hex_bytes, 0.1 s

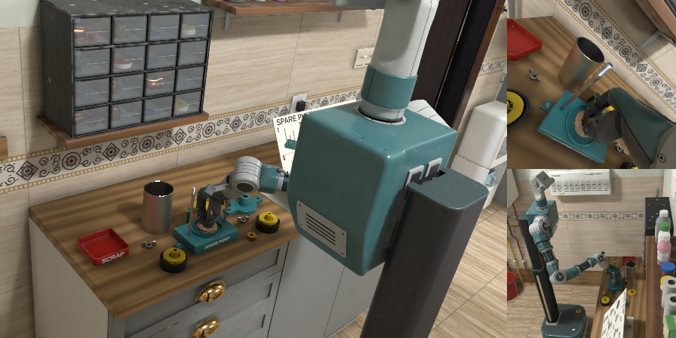R -3 812 1195, 0 100 1, -68 -1 74, 11, tips 15 32 124, 24 57 126, 6 59 126, -10 41 59, -21 40 53. Base. Camera 1721, 7 47 88, 99 -15 0

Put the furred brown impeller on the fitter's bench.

801800750800800800FFF800800800800800800800800800800800800800800800800800800
